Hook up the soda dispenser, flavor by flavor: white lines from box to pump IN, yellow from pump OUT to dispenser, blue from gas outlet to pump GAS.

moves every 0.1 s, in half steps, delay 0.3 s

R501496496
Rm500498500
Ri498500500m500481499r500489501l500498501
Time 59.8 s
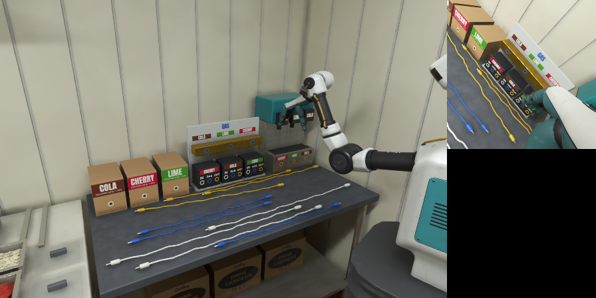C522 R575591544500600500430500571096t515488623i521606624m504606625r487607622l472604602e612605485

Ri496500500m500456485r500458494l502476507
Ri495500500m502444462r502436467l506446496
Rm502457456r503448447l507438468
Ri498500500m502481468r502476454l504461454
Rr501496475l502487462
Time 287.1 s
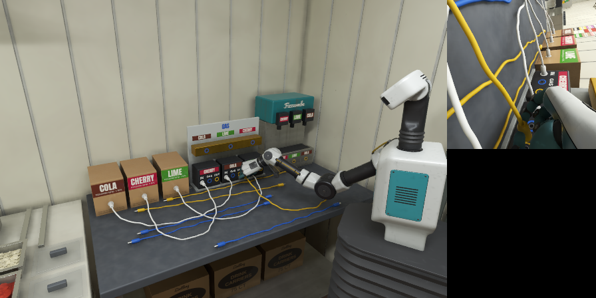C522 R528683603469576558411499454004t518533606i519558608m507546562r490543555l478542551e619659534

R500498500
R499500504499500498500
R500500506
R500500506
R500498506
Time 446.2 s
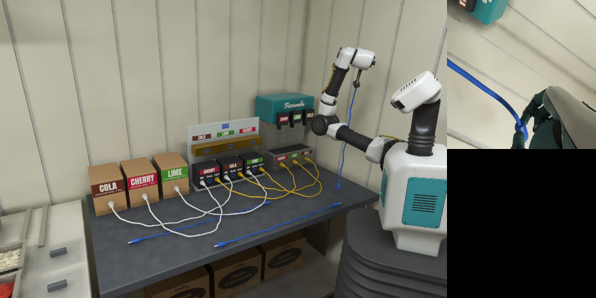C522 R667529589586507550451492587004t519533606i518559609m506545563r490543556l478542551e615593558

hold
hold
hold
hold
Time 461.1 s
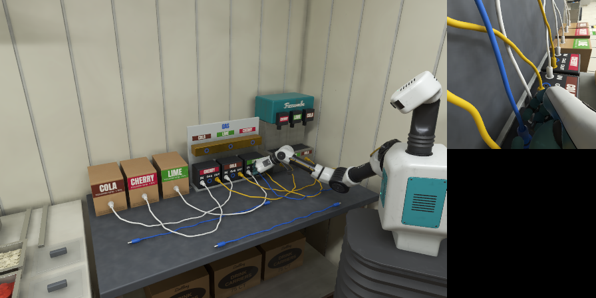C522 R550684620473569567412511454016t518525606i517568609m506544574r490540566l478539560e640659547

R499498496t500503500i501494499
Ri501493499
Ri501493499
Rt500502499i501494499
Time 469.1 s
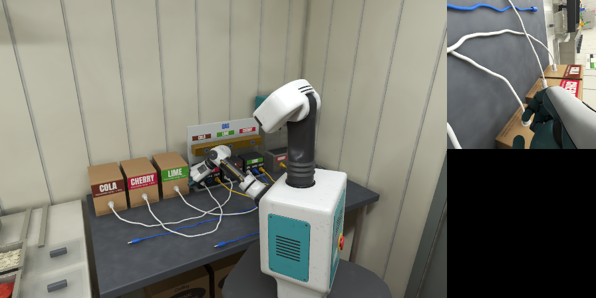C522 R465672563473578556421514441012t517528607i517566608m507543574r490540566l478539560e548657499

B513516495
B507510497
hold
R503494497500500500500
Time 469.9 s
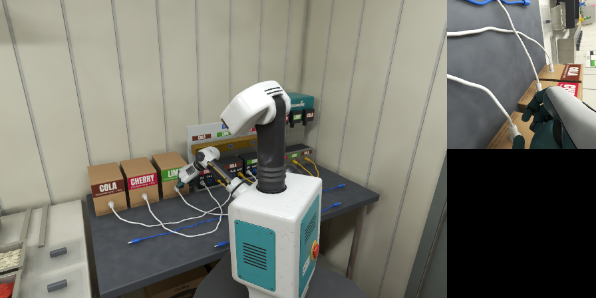C522 R454672560474578557419514443012t517528607i517566608m507543574r490540566l478539560e533656493

hold
hold
hold
hold
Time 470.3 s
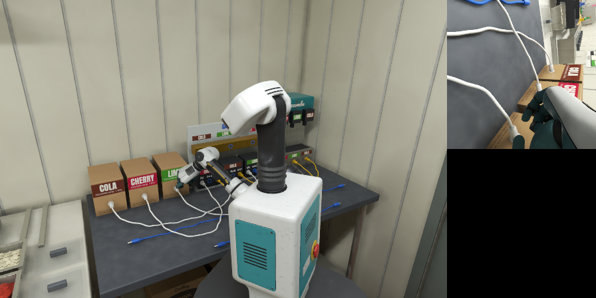C522 R453672560474578556419514443012t517528607i517566608m507543574r490540566l478539560e532657493

R498496494
R490496476500494500500
R481496454499486503500
R469498430499476504500
R461498416497468505500
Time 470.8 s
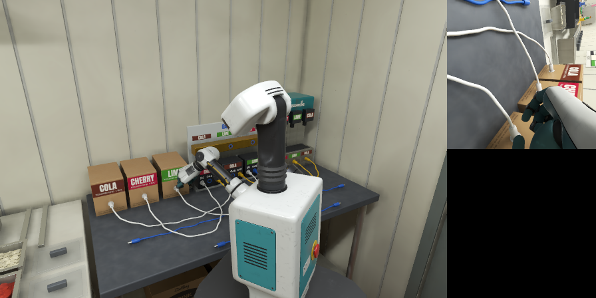C522 R453672560474578556419514443012t517528607i517566608m507543574r490540566l478539560e532657493

R459498412497464505500
R462496420497462505500
R466498425495460506500
R467496429495460506500
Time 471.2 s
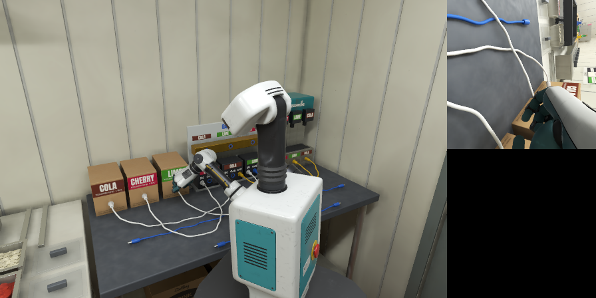C522 R447672548465578551428512432012t517528607i517566608m507543574r490540566l478539560e531660489

R470496432495460506500
R469496434496460508500
R469496436496460508500
R469496436497462505500
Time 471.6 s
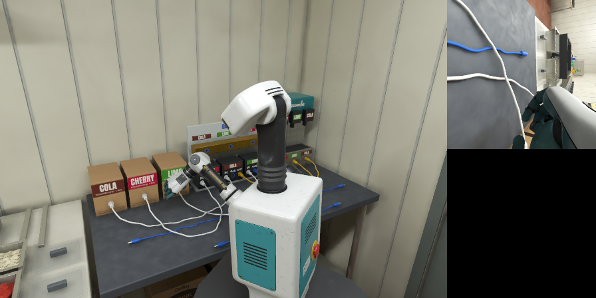C522 R440672532450578539448509415012t517528607i517566608m507543574r490540566l478539560e527661486

R469496436497462505500
R469496436497462505500
R469498436495460506500
R467498435495460506500
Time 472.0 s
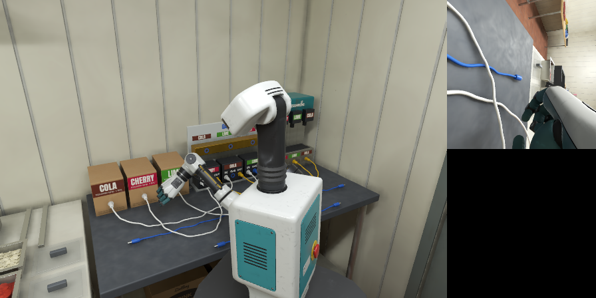C522 R433672519439576522472505404012t517528607i517566608m507543574r490540566l478539560e521661484

R466498431495462506500
R464498427498462507500
R463504424498462507500
R460510420497462505500
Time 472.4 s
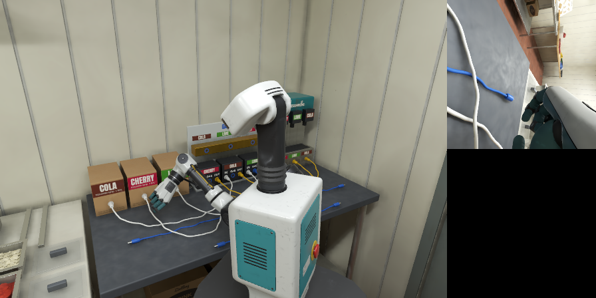C522 R427672507433574503498502400012t517528607i517566608m507543574r490540566l478539560e512659480

R461528422497464505500
R464544432497468505500
R480552456499480503500
R491544480500490500500
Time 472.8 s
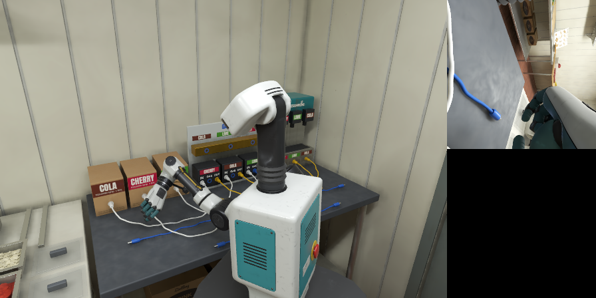C522 R419674492431571483524501403012t517528607i517566608m507543574r490540566l478539560e502657474

R500526494
R501508497
hold
hold
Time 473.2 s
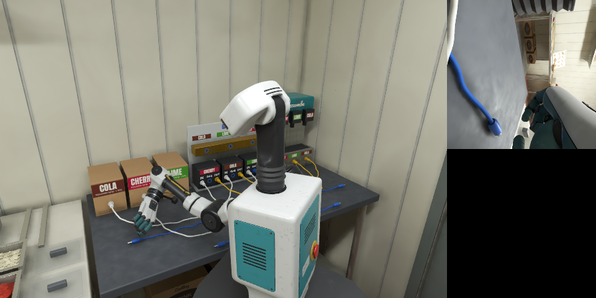C522 R414683482433569472539500408012t517528607i517566608m507543574r490540566l478539560e495654469

hold
R497508499500496500500
R496520499500492500500
R496534499500488500500
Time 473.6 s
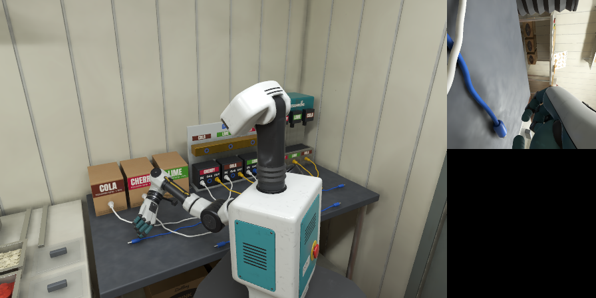C522 R414685482434569472539500408012t517528607i517566608m507543574r490540566l478539560e495654469

R497540499500488500500
R499534498
R501524497
hold
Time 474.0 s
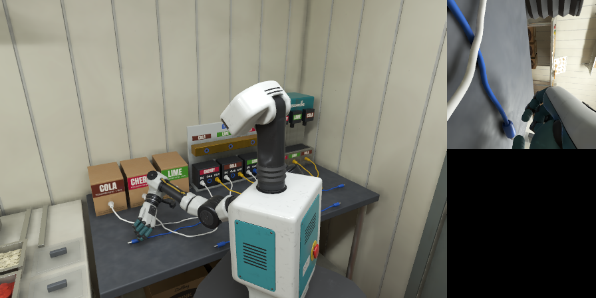C522 R413690482435569467545500411012t517528607i517566608m507543574r490540566l478539560e493651469

R501502497
R501498497502500499500
hold
hold
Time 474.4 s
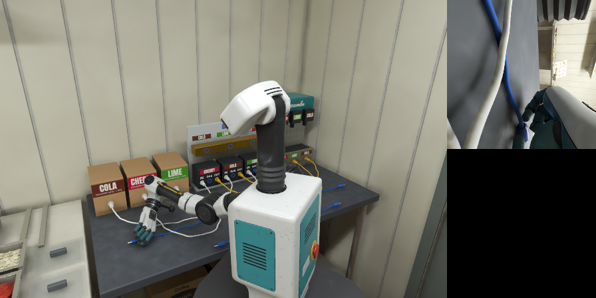C522 R413695482436569466547500411012t517528607i517566608m507543574r490540566l478539560e490648470

Rt501504500i501495500
hold
Rt500504500i500495500
Ri500495500
Rt500498499i500499499
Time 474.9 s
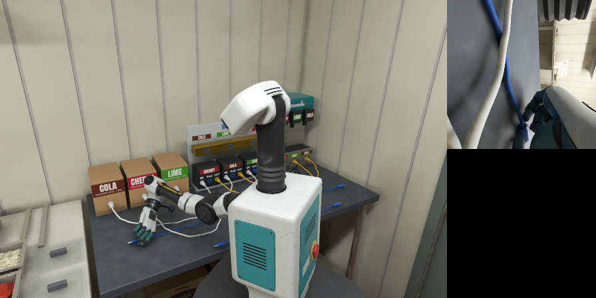C522 R413695482436569466547500412011t517529607i517565608m507543574r490540566l478539560e490647470

Rt501500498i501497498m500500499l501500499
Rt501504497i501495497m500500497r500500497l501500497
Rt500504498i500497498
Rt500504499i500496499m500500497
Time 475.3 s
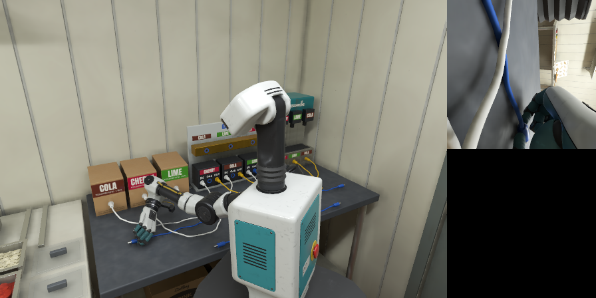C522 R413695482436569466547500412006t517531607i518561609m507543574r490540566l478539560e490647470

Rt500502500i501497500m500500497r500500497l500500498
Ri501497499m500500497l500500498
Rm500500497r500500497l500500498
Ri500496498m500500497r500501498l501501498
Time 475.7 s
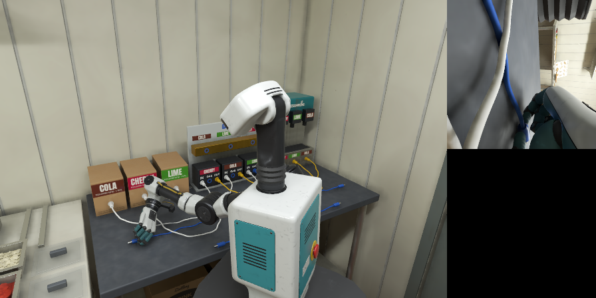C522 R413695482436569466547500412005t518532605i518560607m507544571r490540563l479539557e490647470

R501494496t500503498m500500497
R493478492508504499500t500505497i501493497r500501498l500501498
R484458484514508498500t500506497m500501498r500501498
R470434472510518505500t500507497i502491496m500501498r500501498l500501498
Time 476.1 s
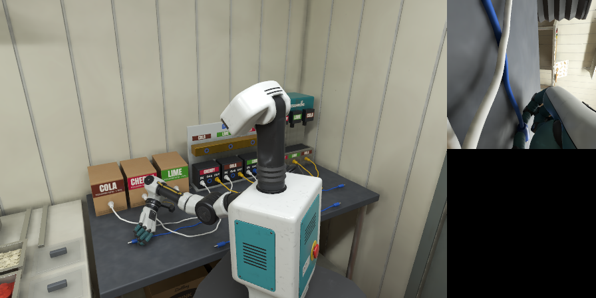C522 R413695482436569466547500412005t518532606i519560608m507544568r490540560l479540555e490647470

R456424461502526512500m500501498r500501498
R451424457493530519500m500501498
R447426458488530521500r500501499l500501499
R447420460486526521500t500509496i501490495
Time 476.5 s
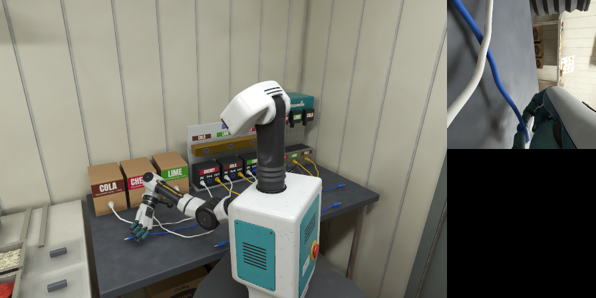C522 R410688480434571475541506409004t518533606i519559608m507544565r490541558l478541553e491652466

R448408462487522519500t500507496i501492496r500501499
R451398463492514513500
R456392466494508508500r499501499
R459388469t500507497
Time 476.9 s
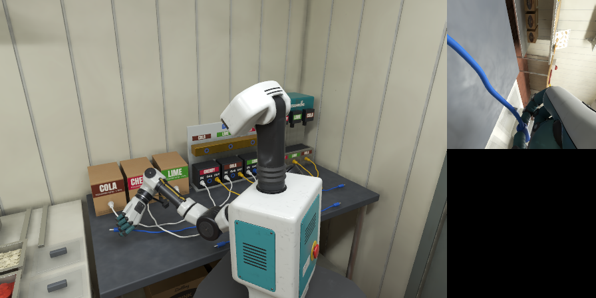C522 R399673473422560485522503402005t518533606i519559608m507545563r490542556l478542551e492657459

R464386472499502503500
R469382476499504503500
R474380477497504505500
R481382479498504507500
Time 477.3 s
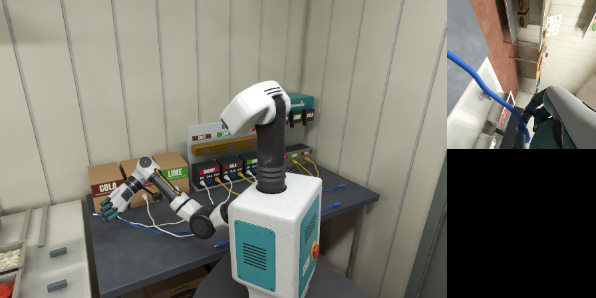C522 R390653467417555487515500401005t518533606i519559608m507545563r490543556l478542551e485651456

R483380480497504509500
R488378483497506509500
R491378484495506510500
R495378485495508512500
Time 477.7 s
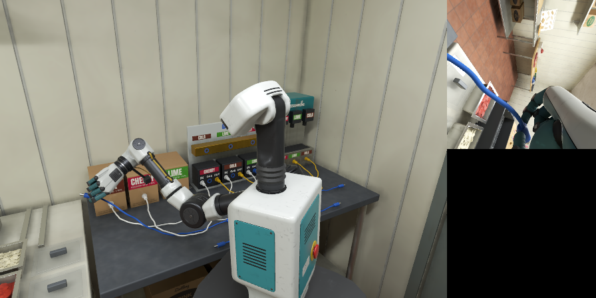C522 R384630463415552489512499401005t518533606i519559608m507545563r490543556l478542551e478639456

R498380486495508512500
R500380487497506509500
R501378489497506509500
R501380491498506507500
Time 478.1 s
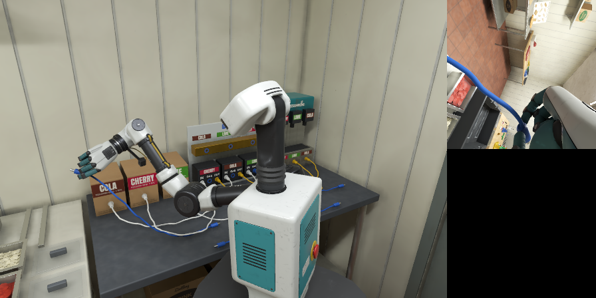C522 R382606460412546491508496400005t518533606i519559608m507545563r489543556l478542551e474629456

R504380492499506503500
R504386492498506501500
R506394494498506501500
R507404496498506501500
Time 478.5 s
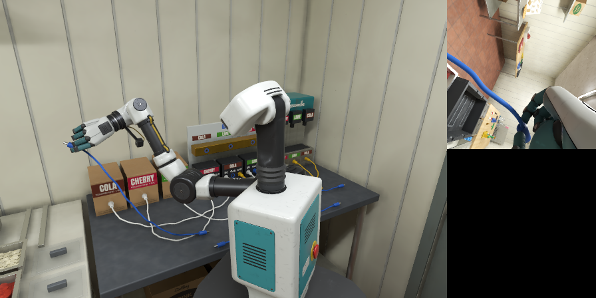C522 R381583459409540494504495400005t518533606i519559608m507545563r490543556l478542551e471616458

R507408496500506500500
R507412496499506498500
R507416496500506500500
R507424496500504500500
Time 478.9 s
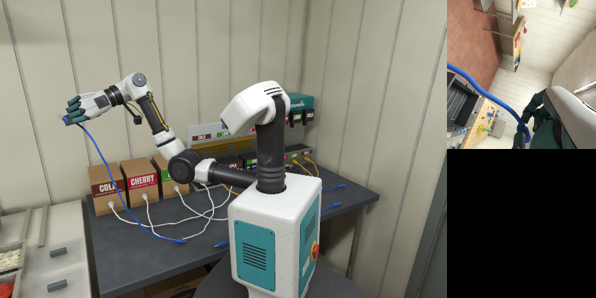C522 R382562458408540497501493400005t518533606i519559608m507545563r489543556l478542551e471599459

R505434496500504500500
R505448496
R505462494500502500500
R503478495500502500500
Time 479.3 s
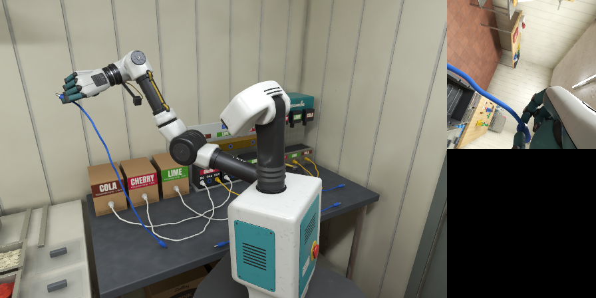C522 R383546458409541500497493400005t518533606i519559608m507545563r489543556l478542551e474583459

hold
hold
hold
hold
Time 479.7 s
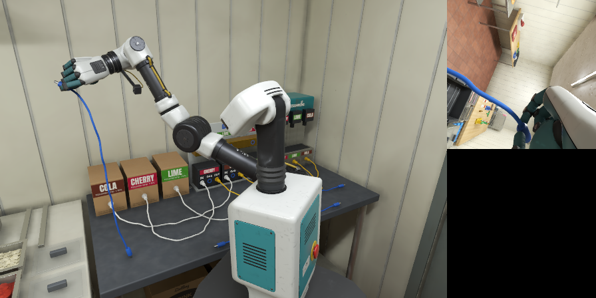C522 R384539458409541501496493400005t518533606i519559608m507545563r489543556l478542551e477573458

hold
hold
R502498493
hold
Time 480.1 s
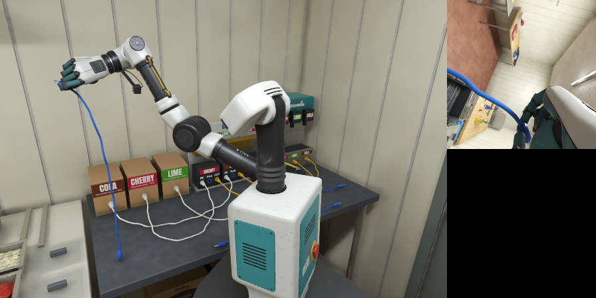C522 R383539458409541501495493400005t518533606i519559608m507545563r489543556l478542551e477573458

hold
hold
hold
hold
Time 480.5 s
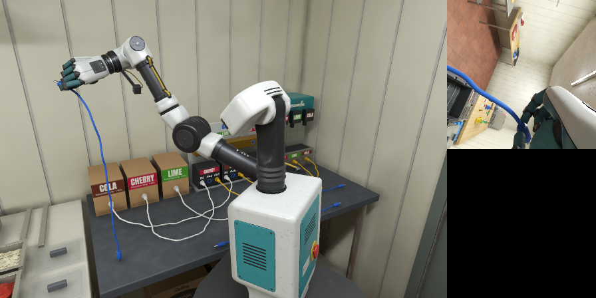C522 R384539458409541501495493400005t518533606i519559608m507545563r489543556l478542551e477573458

hold
hold
hold
R519506508499502498500
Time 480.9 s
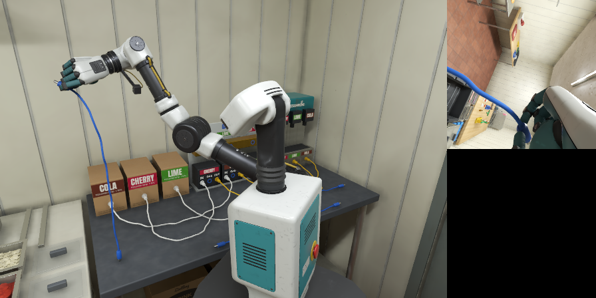C522 R384539458409541501495493400005t518533606i519559608m507545563r489543556l478542551e477574458

R539516523499504498500
R561532541499508496500
R578540553499510496500t501509496i502490495
R586546559499512496500t501511495i502489494
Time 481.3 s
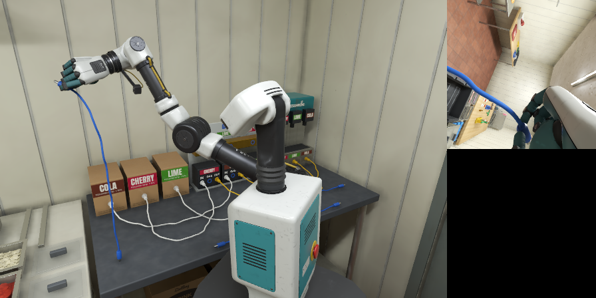C522 R385539458409541502495493400005t518533606i519559608m507545563r489543556l478542551e476575458

R588546560499512496500t501512494i502487493
R586546561498512494500t501514493i501486492
R585546561498512494500t502516491i501485490
R583548564498512492500i499484490
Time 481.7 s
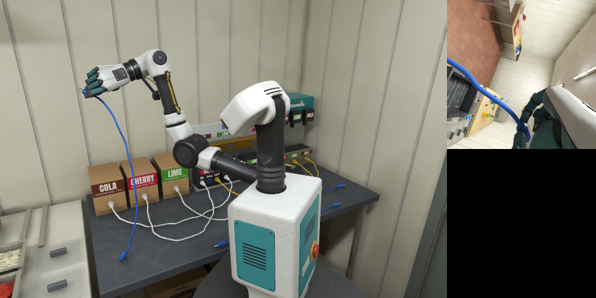C522 R398547469410543507488492401005t518533606i520559608m507545563r489543556l478542551e475592467

R581550564498512492500
R578550566497512490500i503484490
R574550569498514488500
R573552571500514487500
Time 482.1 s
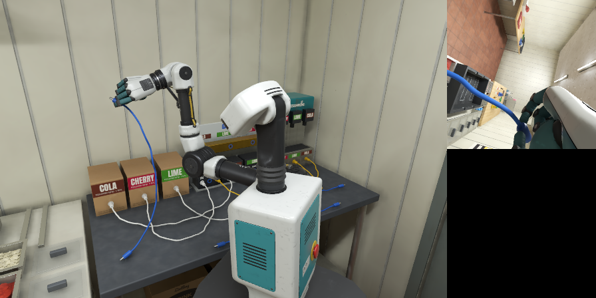C522 R415556482412545514480491403004t519533606i519558608m507545563r489543556l478542551e481606479

R569552571500514487500
R567552571498514486500
R565552574498514486500
R565554574500514487500t500512494i503488493
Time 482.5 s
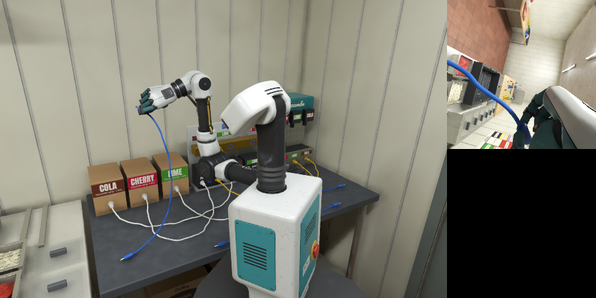C522 R430567496417551522470492405004t519533606i518558608m507545563r489543556l478542551e494616492

R565554574500514487500t499507496i501492496m500500499l500500499
R565552574500514487500t499507497i500493496
R565552574498514486500i497492496
R563556574498514486500i501492496
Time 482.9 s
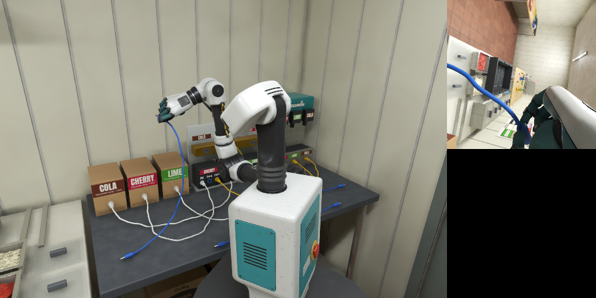C522 R443579511424558529460494408004t519533606i519558608m507545563r489543556l478542551e511622502

R561556573500514487500
R560558571500514487500
R560560571500514487500
R558564572498514486500
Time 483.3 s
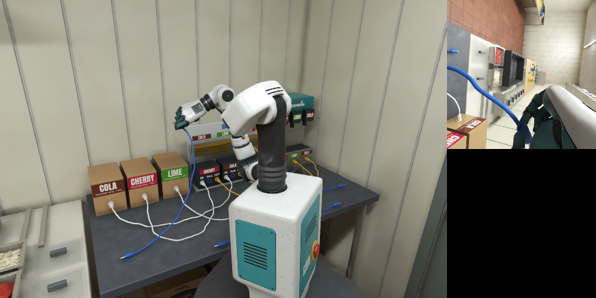C522 R456590527432565535451497413004t518533607i518559608m507545562r489543555l478542550e531625509

R557566572498514486500
R554566571498516486500
R552568570498516488500
R551570568498516488500
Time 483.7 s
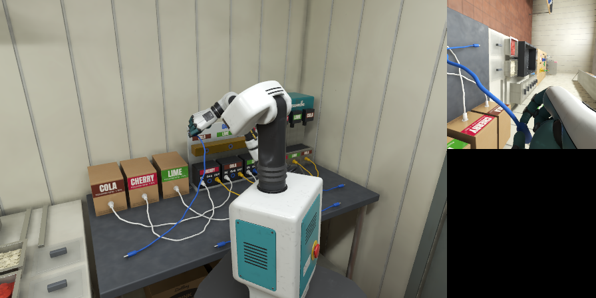C522 R468603542442570541443501418004t518533607i519559608m507545562r489543555l478542550e548626511

R551572568498514488500
R548572566498514486500
R545576568498514486500
R536582562498516488500t500508496i501491495m500500501l501500501
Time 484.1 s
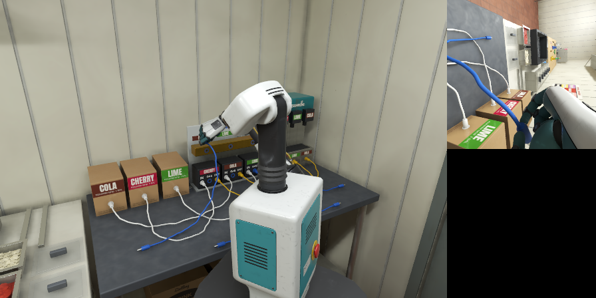C522 R479618557452576545435504424004t518533607i519559608m507545562r489543555l478542550e559626510

R530590555501518491500t501510495i502490494
R520596544503520495500t501511494i503488493
R508604533504524501500t501513493i503487492
R493606519508526506500t501514492i502485491
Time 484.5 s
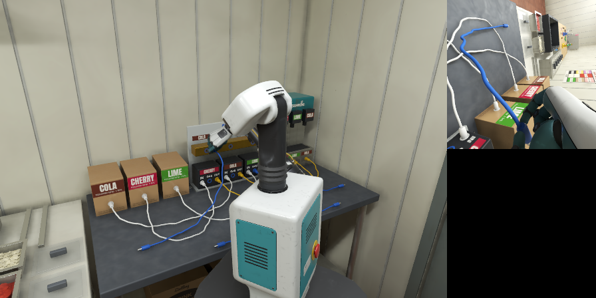C522 R488634571464580547429509430004t518533606i518559608m507545562r489543555l478542550e561628509

R482600508509526508500t501516492i498484490
R479580498509522508500
R479560494506516506500t502516492i503484490
R488530495
